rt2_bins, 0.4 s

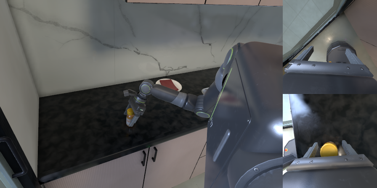R 478 -340 867, 32 28 -91, 66 -75 0, 82. L 425 234 754, 0 0 -100, 0 -100 0, 110. Camera 227 294 1512, 24 -78 -57, -94 -34 8

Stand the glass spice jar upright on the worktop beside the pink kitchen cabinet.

0 117 118 167 128 128 128 66 128 128 128 128 128 128 0
